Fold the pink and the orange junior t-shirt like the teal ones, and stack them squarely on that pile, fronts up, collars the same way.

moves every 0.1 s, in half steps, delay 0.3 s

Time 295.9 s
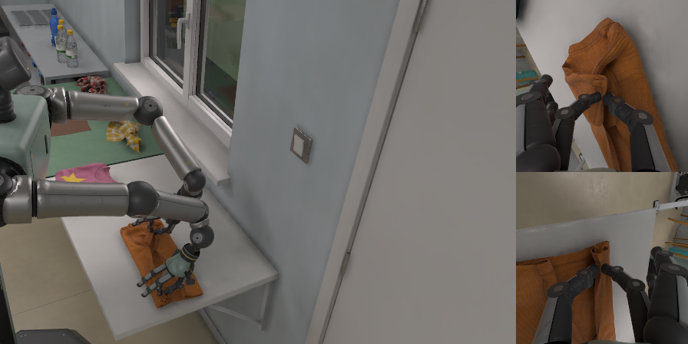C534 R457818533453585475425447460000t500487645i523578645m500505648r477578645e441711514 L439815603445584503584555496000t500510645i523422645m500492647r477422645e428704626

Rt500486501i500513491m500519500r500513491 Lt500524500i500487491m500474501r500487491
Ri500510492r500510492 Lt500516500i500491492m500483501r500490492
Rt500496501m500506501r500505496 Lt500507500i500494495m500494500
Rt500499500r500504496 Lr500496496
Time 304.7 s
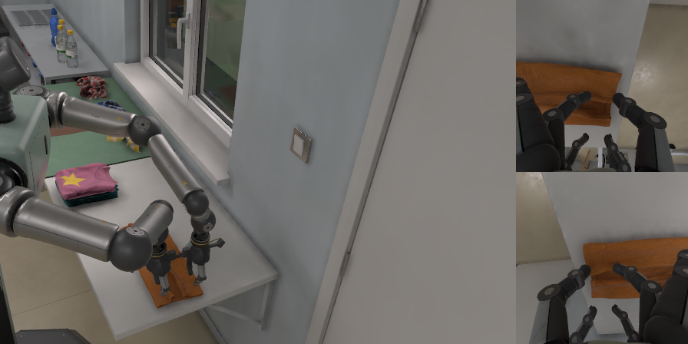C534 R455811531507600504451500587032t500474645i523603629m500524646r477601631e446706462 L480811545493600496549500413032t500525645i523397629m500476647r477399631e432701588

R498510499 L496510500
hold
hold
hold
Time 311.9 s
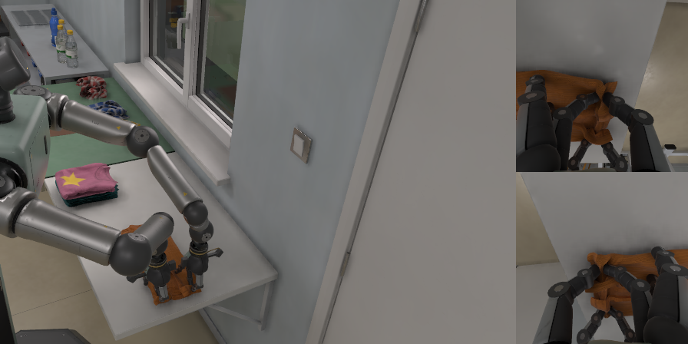C534 R456821531508600502452502588001t500489644i523578645m500508645r477578645e445714465 L480821545494600495548498412002t500509645i523413641m500490646r477416643e431710587

R496478505496498499500 L493478506498498499500
R495468509496498499500 L492468510497498497500
R492460510494498498500 L493460514495500496500
R489456513494500498500 L490456516494500498500
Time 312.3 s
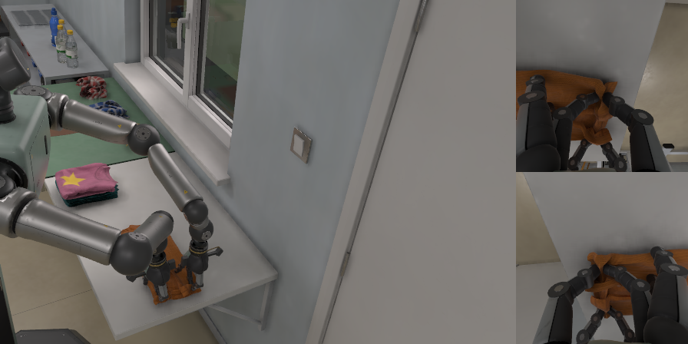C534 R455820531508600502451502587001t500489644i523577645m500508645r477578645e445713466 L480820545494600494549497413001t500509645i523413641m500490646r477416643e431709588

R489454517495500496500 L487454517494498498500
R489456519494500498500e509462533 L489454517494500498500
R488456521494500498500e509448544 L488454521494500498500
R485456522492500497500e508440548 L485456522495500496500
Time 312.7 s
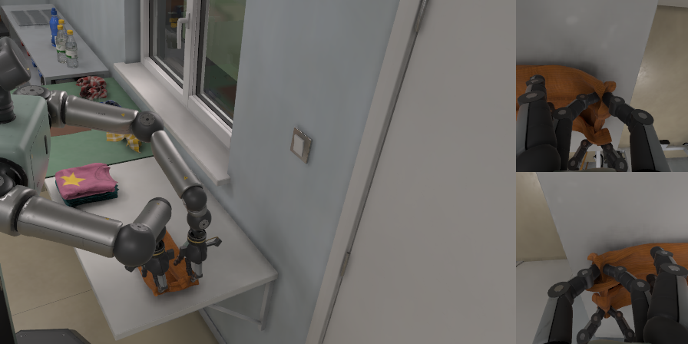C534 R454811533510599498451506587001t500489644i523577645m500508645r477578645e447709468 L479811548497599491550493413001t500509645i523413641m500490646r477416643e433703598

R485458524493500495500 L484458526495500496500
R484460526495500496500 L482460525494500498500
R481462527494500498500e497436554 L483462528494500498500m500537476
R481466529494500498500e493424566 L481466529494500498500
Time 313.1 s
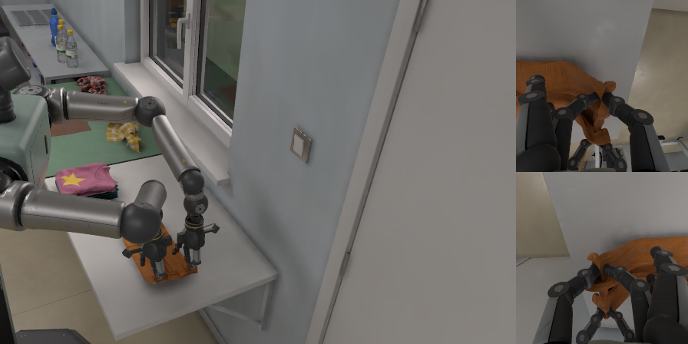C534 R452803537512599495451510586001t500489644i523577645m500508645r477578645e448698477 L477803551499599487550489414001t500509645i523413641m500490646r477417643e432696609

R482466532493500495500e488442566 L479466533492500497500
R479470533492500497500e489468560 L479470533494500498500
R481476529494500498500e487470553 L482476532495500496500
R485482524496500499500e485468546 L485482524
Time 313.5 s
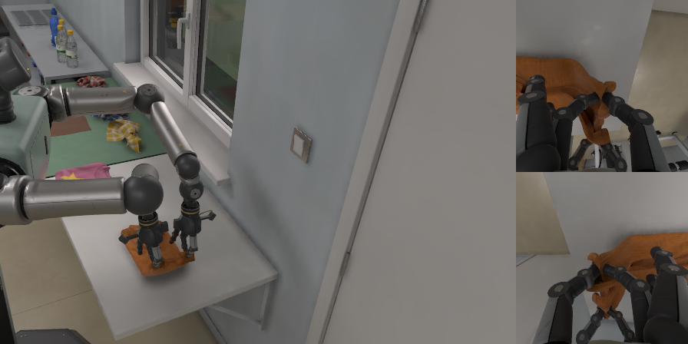C534 R448794544515598490451516586001t500489644i523577645m500508645r477578645e448686488 L473794558501598482549484414001t500509645i523413641m500490646r477417643e430691621

R489486517497500497500e487476536 L487488519496500499500
R491490512 L491490512
R493496506
hold
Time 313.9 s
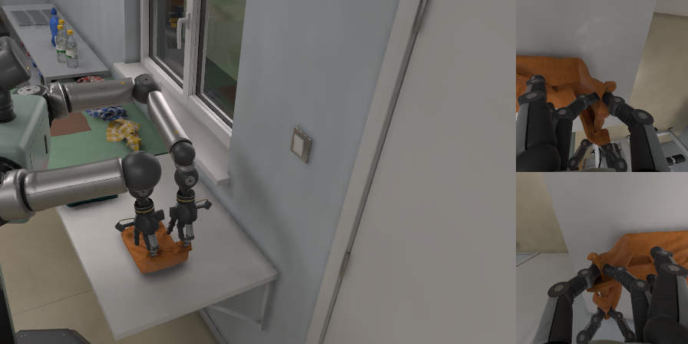C534 R445790550516598487451520585001t500489644i523577645m500508645r477578645e445679500 L470790564503598479549480415001t500509645i523413641m500490646r477417643e426687632

hold
L496498499
hold
L498498499
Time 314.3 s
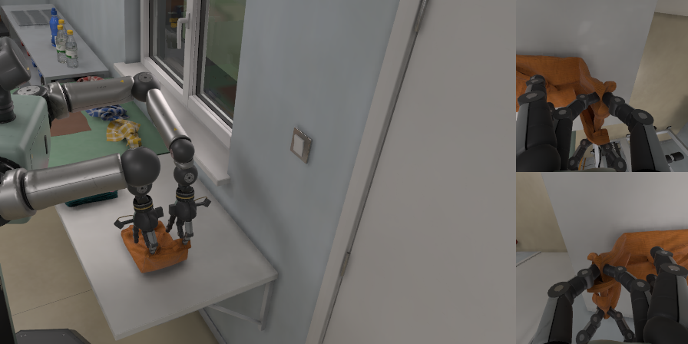C534 R444789552517597486451521585001t500489644i523577645m500508645r477578645e444677503 L469789566503597478549479415001t500509645i523413641m500490646r477417643e424687635

hold
hold
R499498497
hold
R497498497
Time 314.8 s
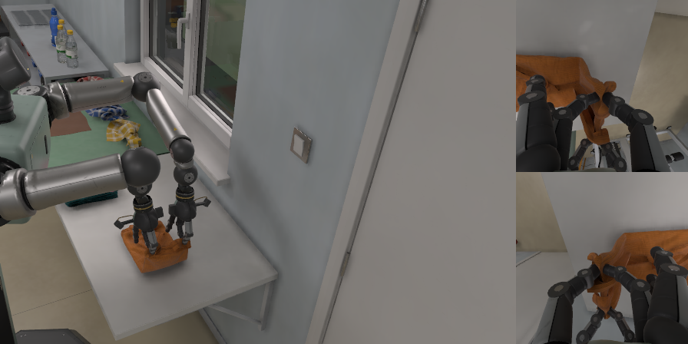C534 R444789552517598486451521585001t500489644i523577645m500508645r477578645e444677503 L469789566503598478549479415001t500509645i523413641m500490646r477417643e424687635

hold
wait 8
B497507500
B492519500
B487533500
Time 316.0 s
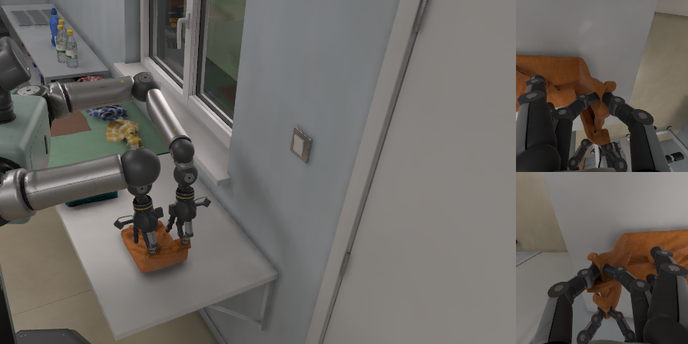C534 R444789551517598486451521585001t500489644i523577645m500508645r477578645e444677502 L469789566503598478549479415001t500509645i523413641m500490646r477417643e424687635

B482544500
B479552500
B478555500
B479553500
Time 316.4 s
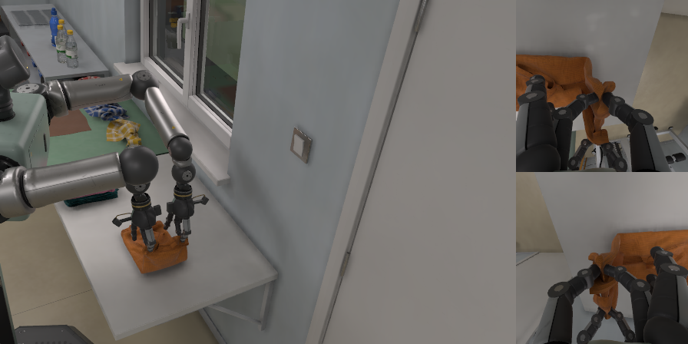C534 R441789557517598487451520585001t500489644i523577645m500508645r477578645e440677509 L466789571503598479549480415001t500509645i523413641m500490646r477417643e420687642

B481546499
B485536500
B491523500
B497510500
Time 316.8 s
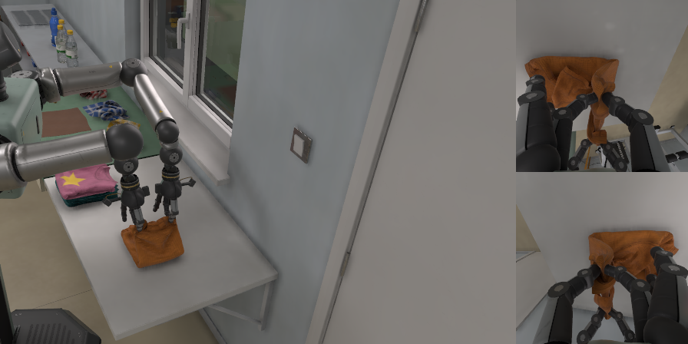C534 R428789580517597486451521585001t500489644i523577645m500508645r477578645e428677531 L453789595504597478549479415001t500509645i523413641m500490646r477417643e408687663

hold
hold
hold
hold
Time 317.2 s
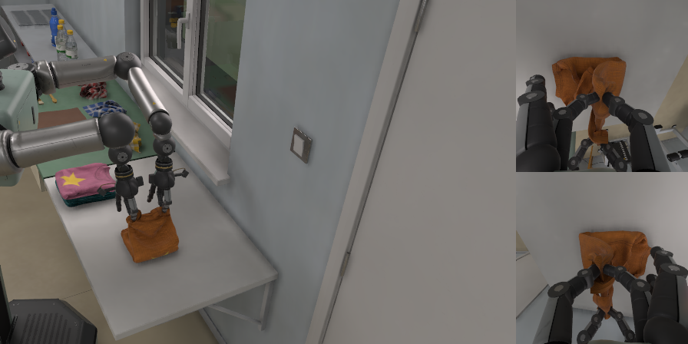C534 R422789591517597486452521585001t500489644i523577645m500508645r477578645e422677541 L447789605504597478549479415001t500509645i523413641m500490646r477417643e403687673

hold
hold
hold
hold
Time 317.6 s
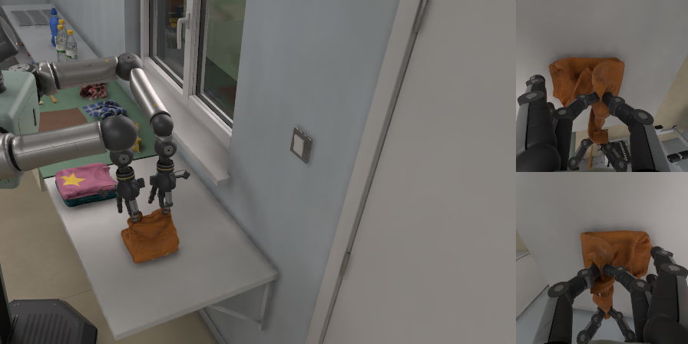C534 R423789589517598486451521585001t500489644i523577645m500508645r477578645e422677541 L448789604503598478549479415001t500509645i523413641m500490646r477417643e403687673

hold
hold
hold
R495502502 L495502502
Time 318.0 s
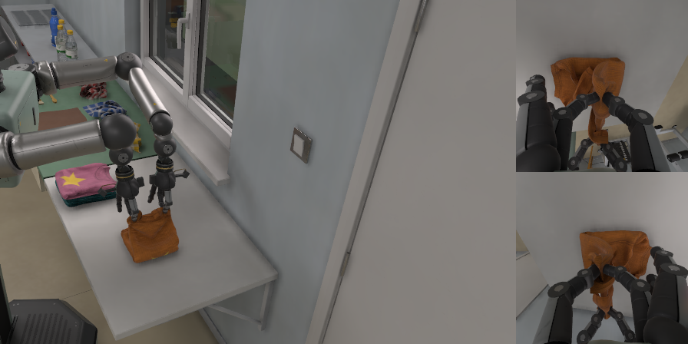C534 R422789590517597486451521585001t500489644i523577645m500508645r477578645e422677541 L447789604503597478549479415001t500509645i523413641m500490646r477417643e403687674

R494508504498500499500 L494508504498500499500
R493516508496498499500 L493516508497498497500
R491522512495498496500 L491522514495498496500
R491528514493498495500 L487528517493500495500
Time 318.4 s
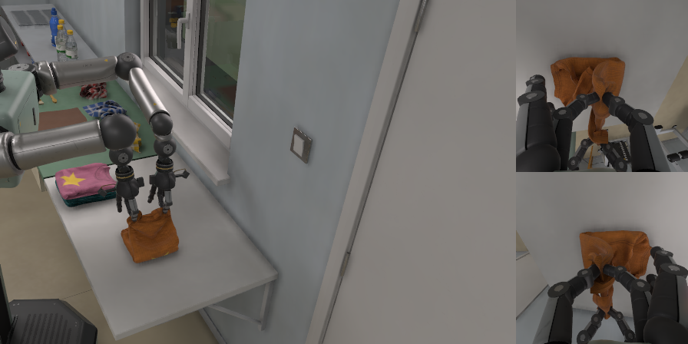C534 R422789590517598486451521585001t500489644i523577645m500508645r477578645e422677541 L447789604503598478549479415001t500509645i523413641m500490646r477417643e403687674

R490532516493500495500 L487532517493500495500
R488536515493500495500 L488536515493498495500
R489536513493500495500 L489538513492498497500
R491536512493500495500 L491536514493500495500
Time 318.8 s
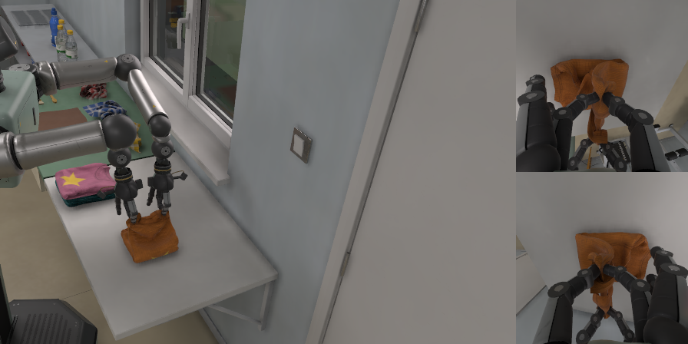C534 R421794593519597483451525583001t500489644i523577645m500508645r477578645e421681548 L446794607506597475549475416001t500509645i523413641m500490646r477417643e400691679

R491536512493500495500 L491536512493500495500
R490532509495498496500 L492532510493500495500
R491526507497498497500 L493526508495500496500
R494520504497500497500 L493520506497500497500
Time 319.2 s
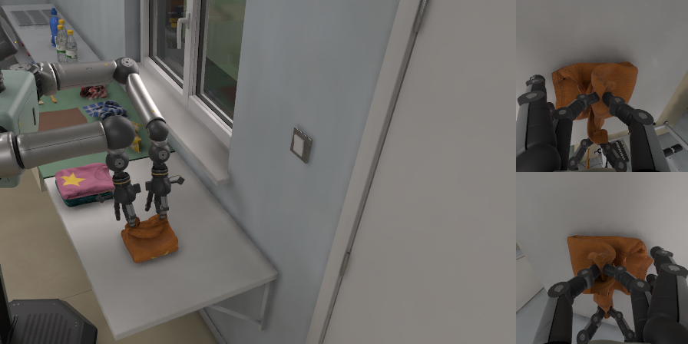C534 R419801595522595478452530582001t500489644i523577645m500508645r477578645e418688557 L444801610508595470549470418001t500509645i523413641m500490646r477417643e397697684

R497514501 L497512501
R497506501 L498506499498500499500
R498500499
hold
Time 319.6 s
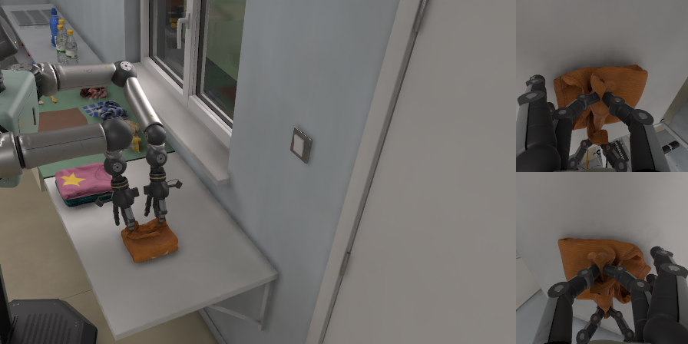C534 R418808598525593474452535581001t500489644i523577645m500508645r477578645e415694563 L442808612511593466548465419001t500509645i523413641m500490646r477417643e395701688

hold
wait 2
L500498496
hold
hold
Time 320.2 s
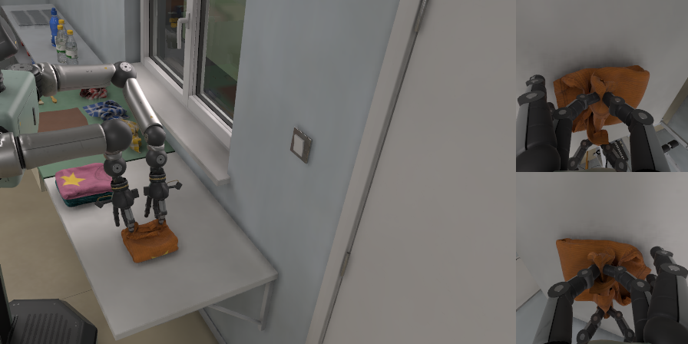C534 R418809598525593474452535581001t500489644i523577645m500508645r477578645e415695564 L442809613512593465547464420001t500509645i523413641m500490646r477417643e394702688

L497498497
hold
hold
hold
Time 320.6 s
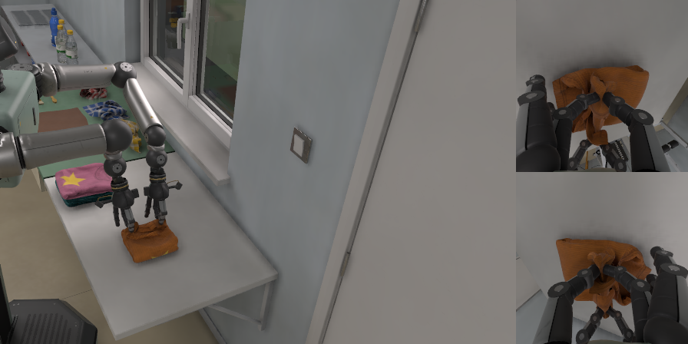C534 R418809598525593474452535581001t500489644i523577645m500508645r477578645e415695564 L443809612512593465547464420001t500509645i523413641m500490646r477417643e395702688

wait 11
R500492494 L500492496502500501500
R503484491 L503484491
R506476485502500501500 L506476483502500501500
R508472479e511470476 L507472481504500501500
R512466473503500503500 L511464476506500502500
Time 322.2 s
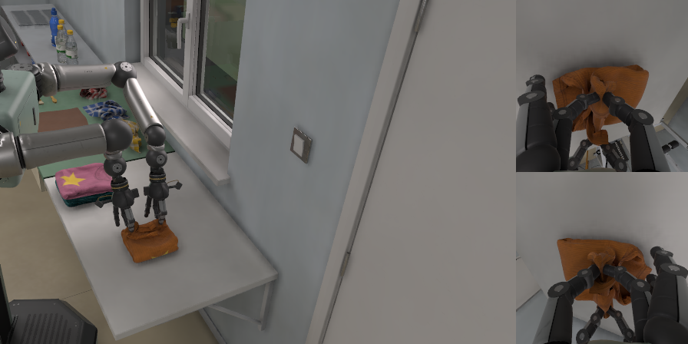C534 R418808598525593474452535581001t500489644i523577645m500508645r477578645e415694564 L443808612511593466548465419002t500509645i523413641m500490646r477417643e395702687

R516460469505500504500 L515458471505500504500
R519456466505502504500 L517456466505500504500e525470462
R517458466505500504500 L517460466506500502500e523468460
R517460466506500502500 L517460466506500502500e522474453
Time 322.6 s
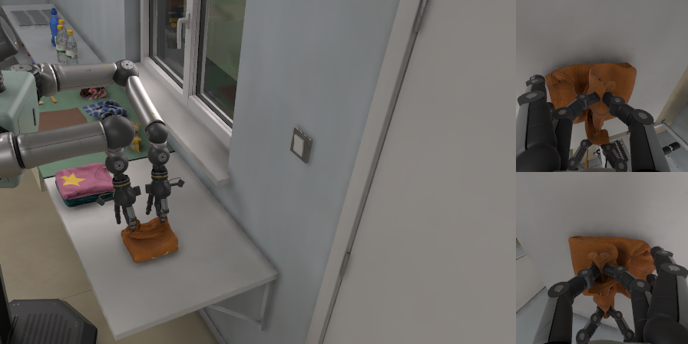C534 R421802593523594476452533581001t500489644i523577645m500508645r477578645e417688558 L445802608510594468548467419002t500509645i523413641m500490646r477417643e397699684

R517462466506500502500 L517460466507500505500e522482453
R519460465505500504500 L519458465507500505500e521480454
R522460463505500504500 L520458463506500502500e520474446
R519466460505500504500 L518468462506500502500e519480443
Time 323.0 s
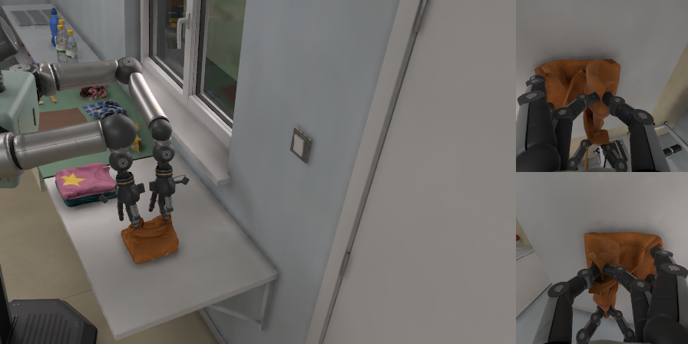C534 R425794586521596480451528583001t500489644i523577645m500508645r477578645e421681546 L449794601508596472549472417002t500509645i523413641m500490646r477417643e402692676

R520470458505500504500 L522470459508500503500e519484437
R524478458508502503500 L525478456507500505500
R526490454507502505500 L524490451507500505500
R527498450507500505500 L524498451508500503500
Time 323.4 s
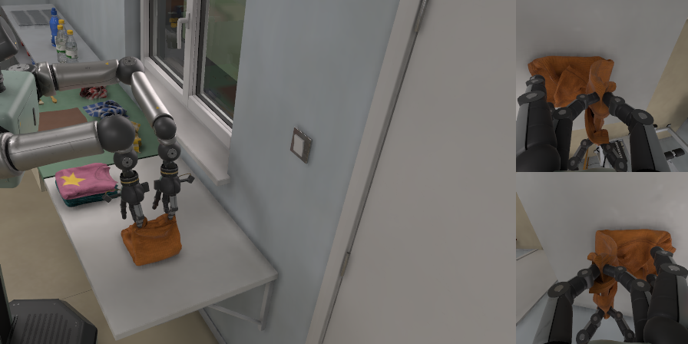C534 R429786579518597484450524584001t500489644i523577645m500508645r477578645e423674533 L454786593505597476550477416002t500509645i523413641m500490646r477417643e406687665

R524502453508500503500 L523504455508500503500
R518506464506500502500 L517506466
R508510484 L506510483502500501500
R491512514496500499500 L491512514499500497500
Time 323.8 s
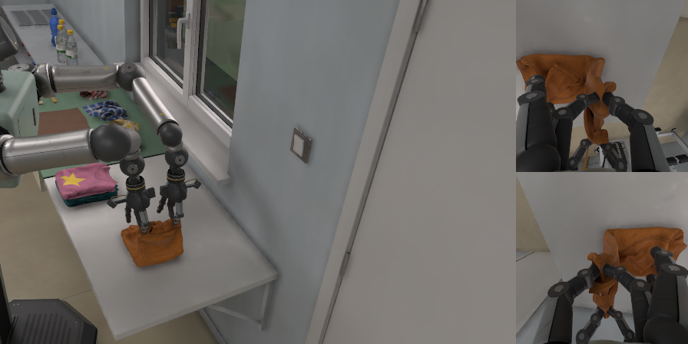C534 R435784569515598489450517585001t500489644i523577645m500508645r477578645e423672518 L460784583502598482550483415002t500509645i523413641m500490646r477417643e410686650

R475512538493500495500 L477512539493500495500
R469516550491500495500 L471514551491500495500
R471518549491500495500e502512575 L471518549491500495500
R474522542493500495500 L472522541491500497500
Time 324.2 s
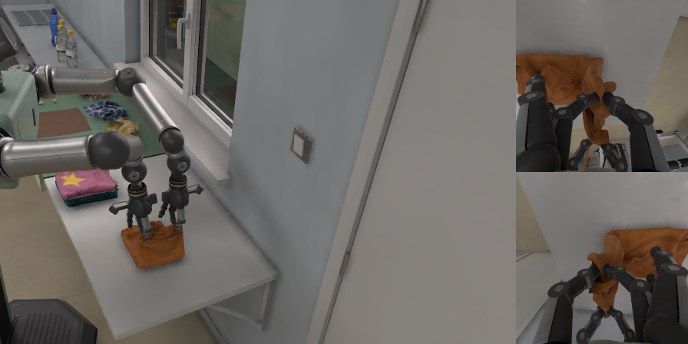C534 R436787567515598489450517585001t500489644i523577645m500508645r477578645e423674513 L460787581502598483550484415002t500509645i523413641m500490646r477417643e411688643

R475524540493500495500 L473524539492500497500
R477522534495500496500 L479522535495500496500
R481518527495500496500 L481518529497500497500
R486514520 L485512522496500499500
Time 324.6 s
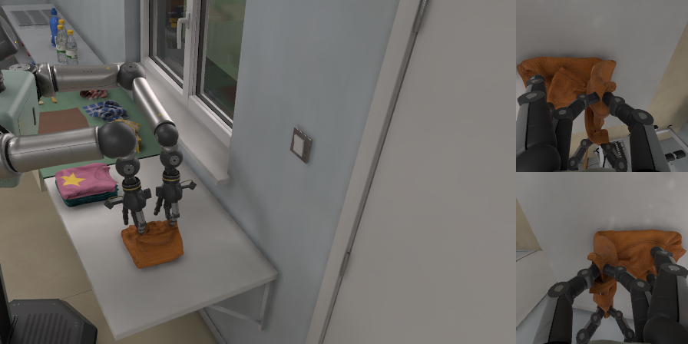C534 R431791576518597484451523584001t500489644i523577645m500508645r477578645e424676529 L455791590505597476549477416002t500509645i523413641m500490646r477417643e408690660

R488508515498500499500 L491508514
R493504506 L493504506
hold
hold
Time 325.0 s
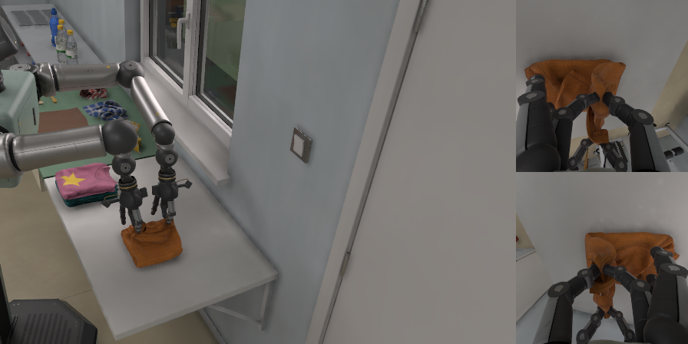C534 R427795583520596480451527583001t500489644i523577645m500508645r477578645e423681540 L451795597507596473549473417002t500509645i523413641m500490646r477417643e405693669

hold
hold
hold
hold
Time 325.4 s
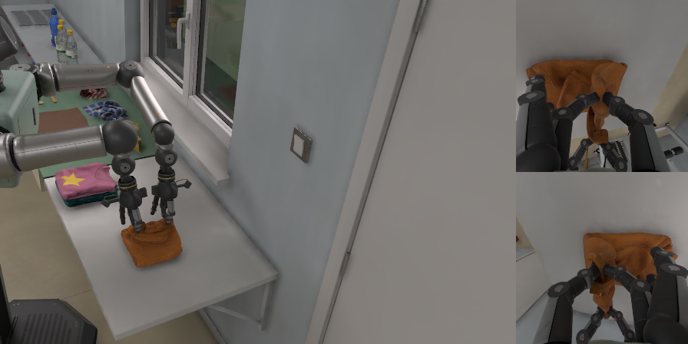C534 R427796583520596480451528583001t500489644i523577645m500508645r477578645e423682542 L451796598507596473549473417002t500509645i523413641m500490646r477417643e404693671

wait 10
R495502502498498499500 L497502503499500497500
R493506506 L493506508499498497500
R491510512499498497500 L490510516496496499500
R488512515497496497500 L489512519496496499500
R487518519495494496500 L485518522495496496500
R486522520497494497500 L484522526495496496500
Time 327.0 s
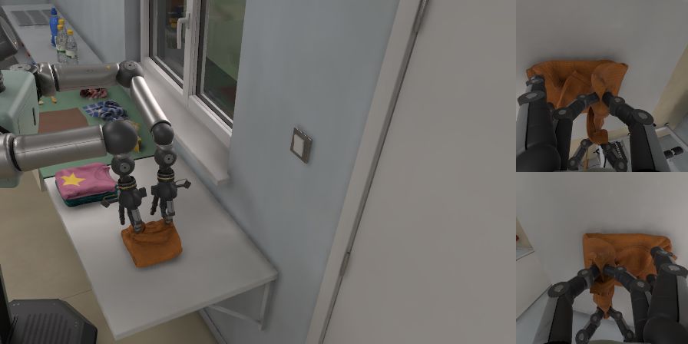C534 R426796584521596480451528582001t500489644i523577645m500508645r477578645e422682543 L450797599508596472549472417002t500509645i523413641m500490646r477417643e404694672

R483524522497494497500 L481524527495496496500
R483526522497496497500 L481526527497494497500
R483526522497496497500 L482526525496494499500
R487526519497494497500 L483526523496496499500
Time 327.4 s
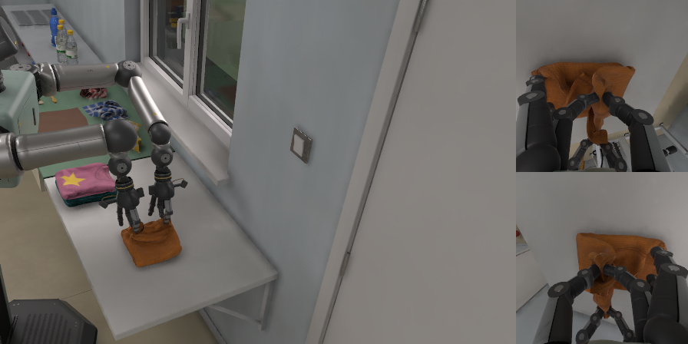C534 R424800588524595478448531580001t500489644i523577645m500508645r477578645e421686550 L448800603510595469551468420002t500509645i523413641m500490646r477417643e401697679

R488522515 L484522520497496497500
R489518513499496497500 L488518515
R492514510e491506520 L490514511500498500500
R494510504e493504514 L493510506500498500500
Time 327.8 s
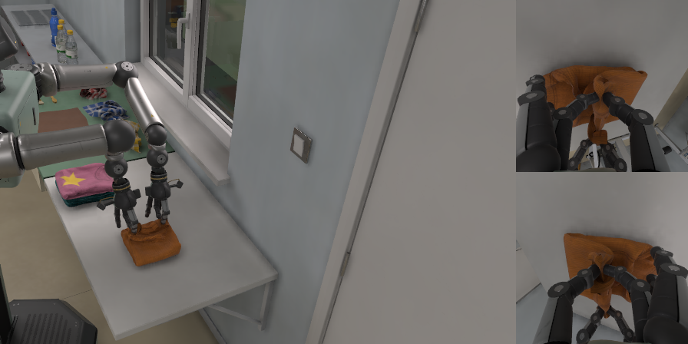C534 R421806593527593476446535577001t500489644i523577645m500508645r477578645e418691558 L444807609513594467553465423002t500509645i523413641m500490646r477417643e396701685

R497504501500500500500e495506509 L497504503
hold
hold
hold
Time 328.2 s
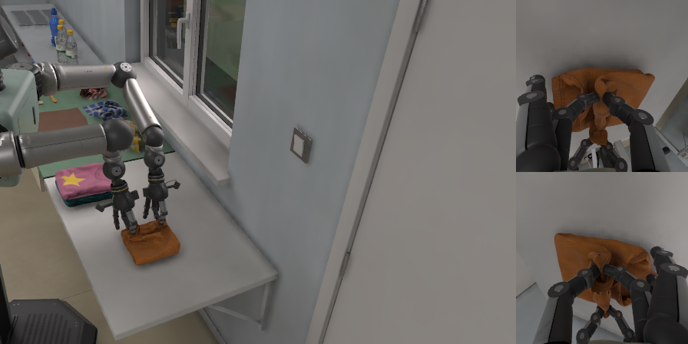C534 R420810596528593476445536576001t500489644i523577645m500508645r477578645e416693562 L443810612515593466555464424002t500509645i523413641m500490646r477417643e394703688

hold
Rt500524487i500501500m500467479 Lt500474485i500499499m500536477r500493495
Rt500515492i500507497m500478487r500506497 Lt500485491i500496497m500525486
Rt500495499i500515492m500502498r500517491 Lt500505498i500492494m500500497r500486490
Rt500482500i500522485m500520501r500520488 Lt500520500i500490493m500482501r500481486
Rt500479501m500524502r500516489 Lt500522500i500489492m500478501
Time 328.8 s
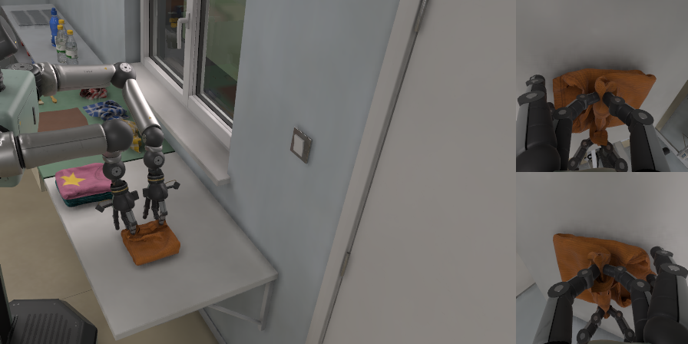C534 R420810596528593476445536576001t500489644i523577645m500508645r477578645e416694562 L442810613515593467555464424002t500509645i523413641m500490646r477416643e394703688

Rt500480501m500523502r500511491 Lt500521500i500490492m500478502
Rt500490501i500506495m500511501 Lt500511500m500490501
Rt500496500m500503500 Lt500504500i500497497m500497500
Rm500499500
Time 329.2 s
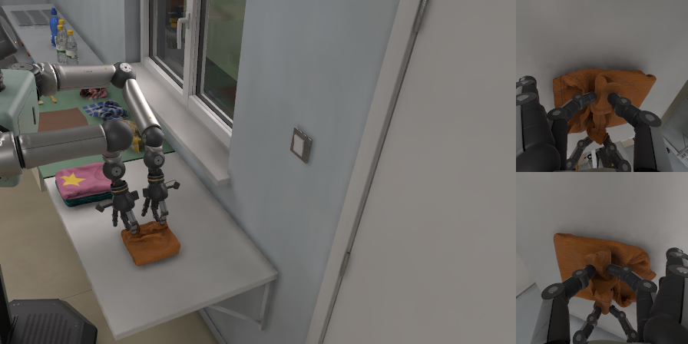C534 R420810596528593476445536575025t500478644i523596634m500520646r477596635e416694562 L442810613515593467555464424025t500522645i523403634m500479646r477403634e394703688

Lt500499500m500501500
hold
hold
hold
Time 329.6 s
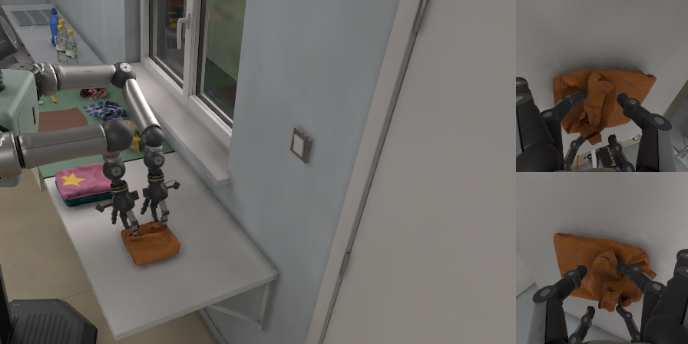C534 R420810596528593476445536575045t500468645i523602629m500531647r477602629e416694562 L442810613515593467555464424045t500532645i523398630m500469647r477398630e394703688

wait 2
R496498499503500503500 L499498497504500501500
R496500499507500505500 L499498497507500505500
R499500497510502508500 L499498497510502508500
R499500497516502510500 L499500497514502509500
R498502499519502513500e527514438 L499502497519502513500
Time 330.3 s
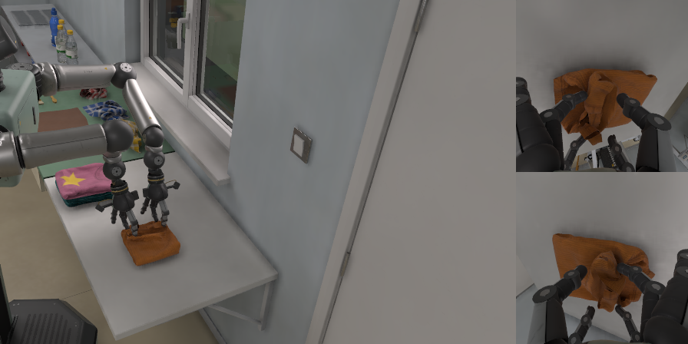C534 R419810596526594477445534576044t500468645i523602629m500530647r477602629e416693562 L442810613514594468555466424044t500532645i523398629m500470647r477398630e395703688

R497502501520502514500e530526424 L499502497522502515500
R496502499520502514500 L500500496520502514500
R496502499517502513500 L500498496517502511500
R497500501512502509500 L496500499512502509500
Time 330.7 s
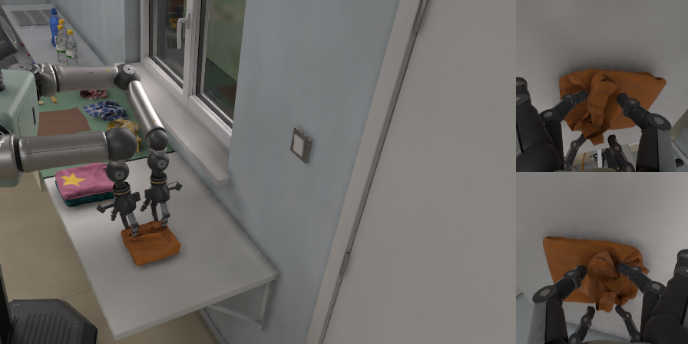C534 R419811596520597486444523579044t500468645i523602629m500530647r477602629e421694552 L442811613507597477556477420044t500532645i523398629m500470647r477398630e399701681

R497500501509502505500 L496500500509502505500
L497500501505500504500
R499500497502500501500
R498498499 L499498497500500500500
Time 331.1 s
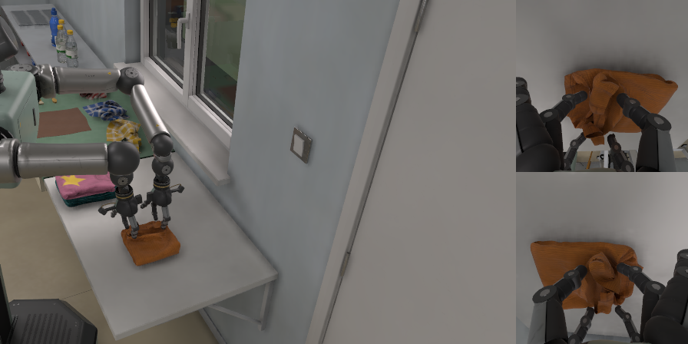C534 R419811597510599499444507582044t500468645i523602629m500530647r477602629e424697540 L442811613498599489556493418044t500532645i523398629m500470647r477398630e404699671

L499498497
hold
hold
hold
hold
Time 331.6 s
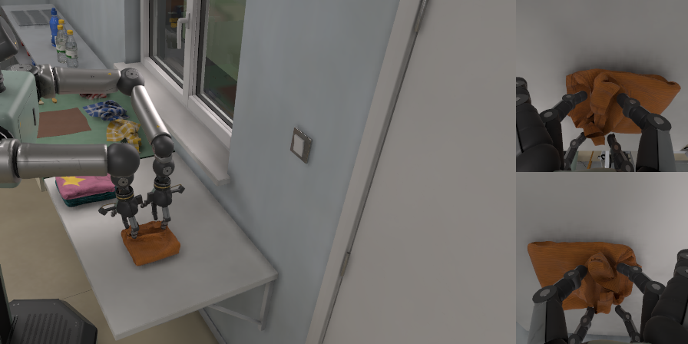C534 R419811597510600500444505583044t500468645i523602629m500530647r477602629e425697538 L442811613496600491556495417044t500532645i523398629m500470647r477398630e405699668

L497500501
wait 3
R500500496503502503500 L500500496504502501500
R500500494509502505500 L501500492509502505500
R502502490514502509500 L505500487514502509500
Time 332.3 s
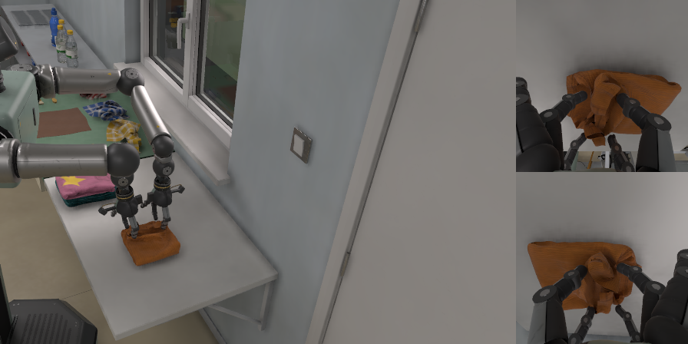C534 R419811597510600500444506583044t500468645i523602629m500530647r477602629e425697538 L442812613496600491556494417044t500532645i523398629m500470647r477398630e405700669

R503502491517504511500 L505502487517504511500
R502504494522504515500 L502504490523504513500
R497504501524504515500 L496504499525504513500
R490502511517502511500 L490500509517502511500
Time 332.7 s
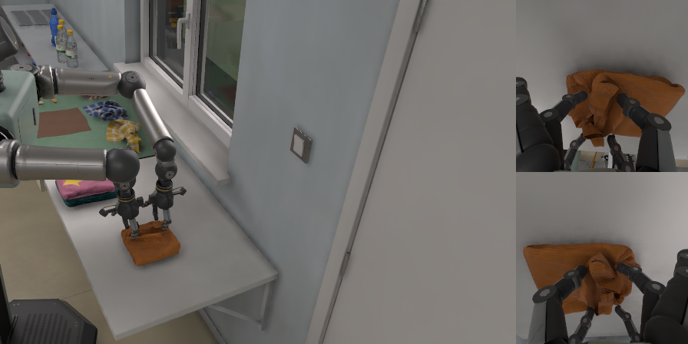C534 R419812596505600507445497584044t500468645i523602629m500530647r477602629e426698532 L443812612492600498555503416044t500532645i523398629m500470647r477398630e407700662

R484500520511500506500 L486500520511500506500
R481500527 L483500528
R483500528 L481498527
R484498526t500501500 L482498525
